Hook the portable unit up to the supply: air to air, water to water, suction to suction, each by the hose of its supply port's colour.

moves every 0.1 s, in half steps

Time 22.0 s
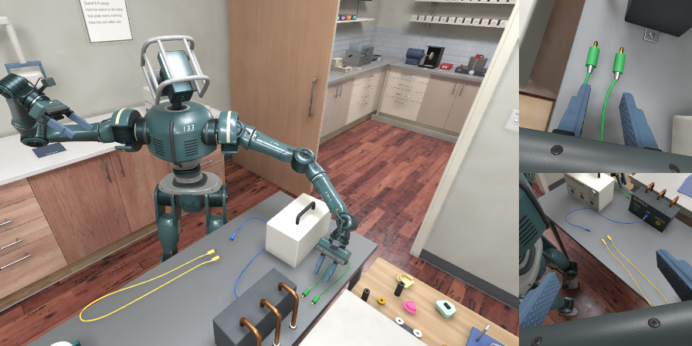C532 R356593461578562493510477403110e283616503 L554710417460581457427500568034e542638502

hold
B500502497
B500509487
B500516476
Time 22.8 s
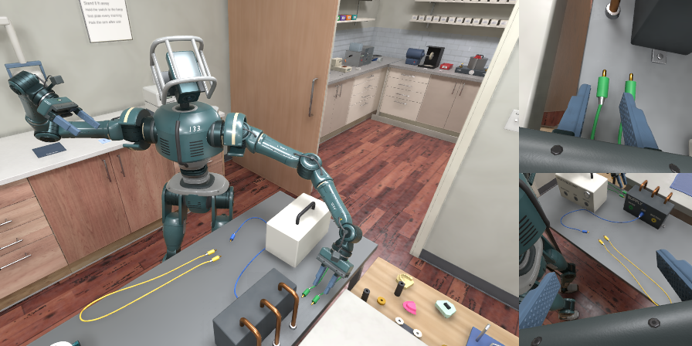C532 R358593466577562487502477403110e288616514 L551710406457581461432500574034e547638491

hold
hold
hold
hold
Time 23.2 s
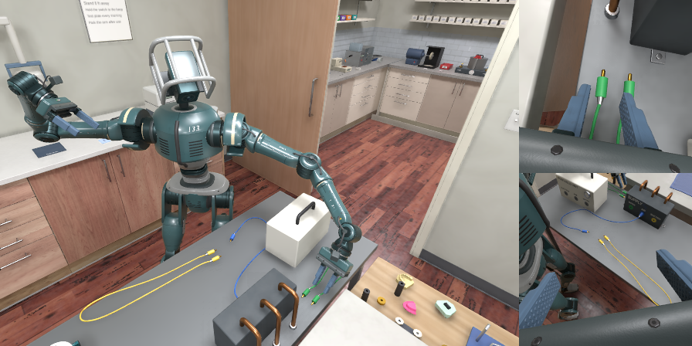C532 R358593466577562487502477403110e288616514 L551710406457581461432500573034e546638492

hold
L498506496500498500497
L495516493500494500500
L493528489500492500500
L491534488500490500500
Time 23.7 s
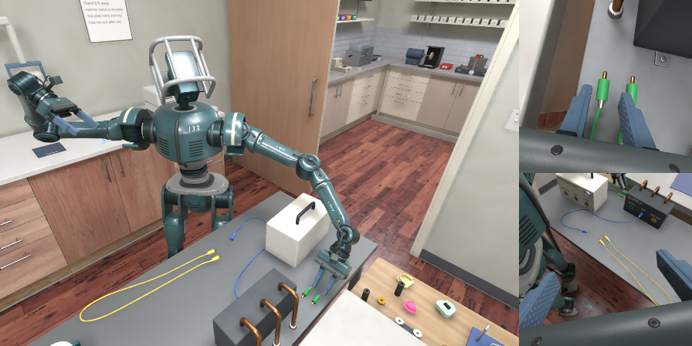C532 R358593466577562487502477403110e288616514 L550713404458581459430500571031e546640491

L493534489499492502500
L494532490497494501500
L497522494
L498514496
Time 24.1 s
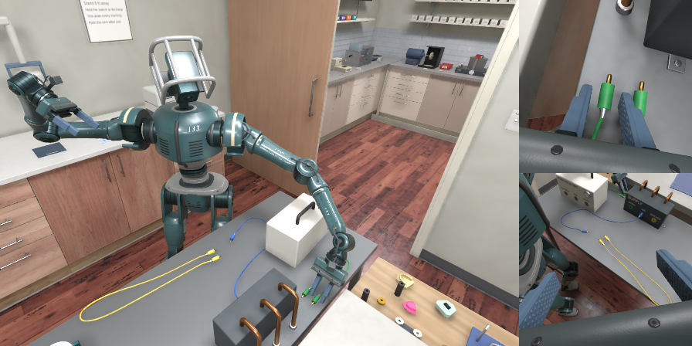C532 R358593466577562487502477403110e288616514 L549719402460581457427500568031e544643489

L500506500
hold
hold
L500500500501500498469
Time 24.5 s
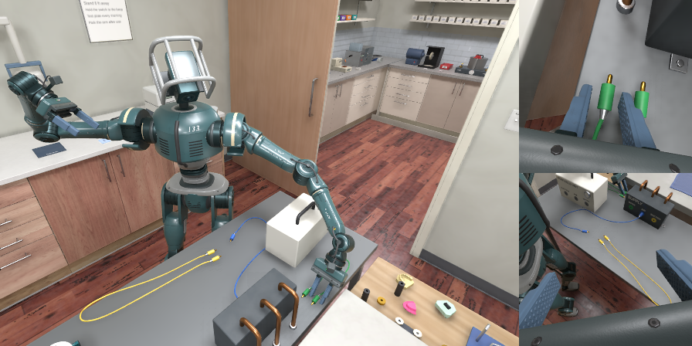C532 R358593466577562487502477403110e288616514 L549720402460581456426500568031e543644488

hold
L500500500
hold
hold
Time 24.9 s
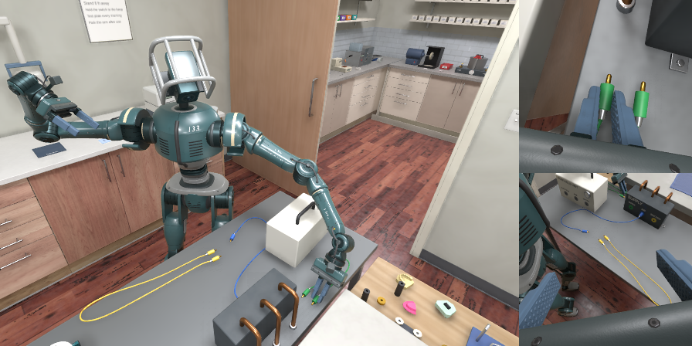C532 R358593466577562487502477403110e288616514 L549720402461581457426500568014e543644489

hold
L502492501501500503500
L501482503
L497464505500496500500
L492446509502492497500
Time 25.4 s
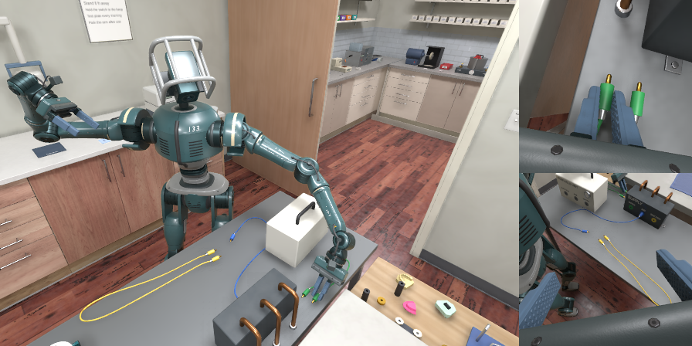C532 R358593466577562487502477403110e288616514 L549716403460581457426499567014e545641491

L483428518505486496500
L475418527507480495500
L467414534508472493500
L459412539510468494500
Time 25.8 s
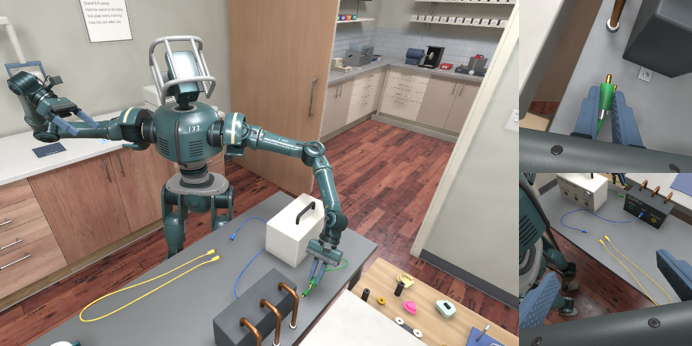C532 R358593466577562487502477403110e288616514 L544700408471584455417501555014e552628503

L450416543511466497500
L445420545511462497500
L437432547511458497500
L430440546509454496500
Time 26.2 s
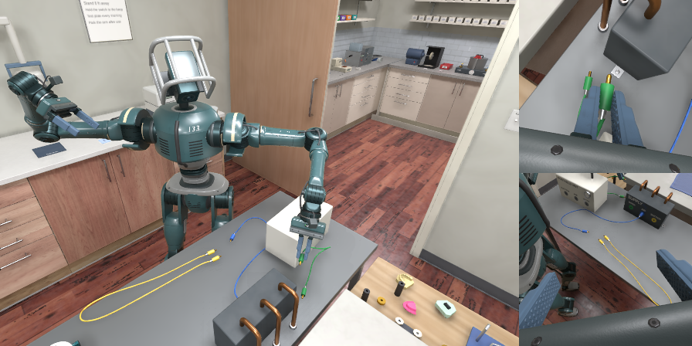C532 R358593466577562487502477403110e288616514 L533683418486588455405500531014e555620515

L423456546508452498500
L418470543507448499500
L415492537504446500500
L413510529502444501500
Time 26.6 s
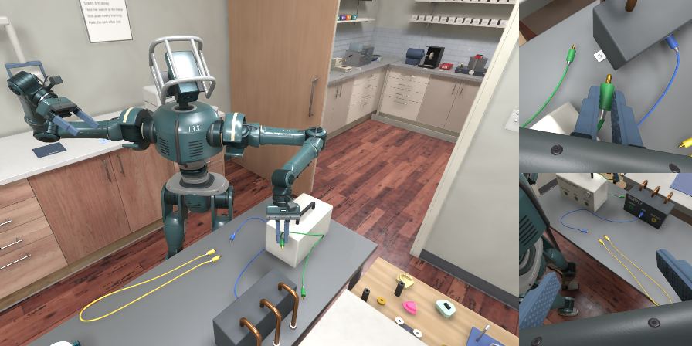C532 R358593466577562487502477403110e288616514 L516676427503590457400501494014e555620513

L419532516499446502500
L426548501496446500500
L437566485492450498500e462558400
L450574471490454494500
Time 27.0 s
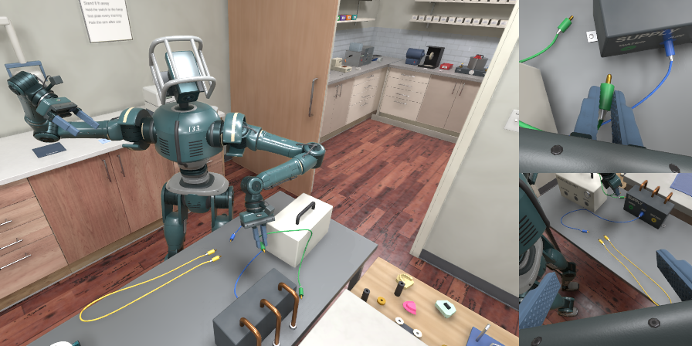C532 R358593466577562487502477403110e288616514 L500686428520589459410501457014e549631495

L467580456488460493500
L479582449488464493500
L490576444488470493500
L497564448488478493500
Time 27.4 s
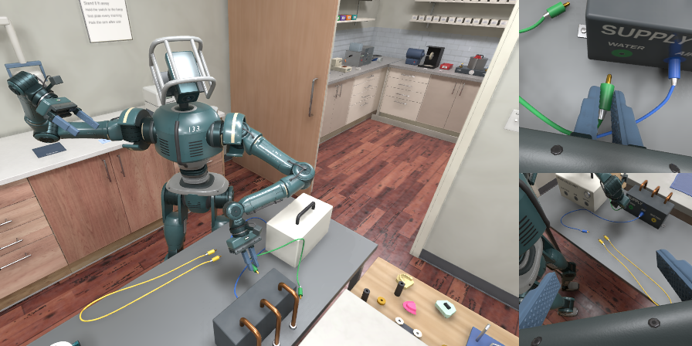C532 R358593466577562487502477403110e288616513 L495702417535584459424500435014e538644480

L502546460491486495500
L504528472495492497500
L505514487497496498500
L502504497
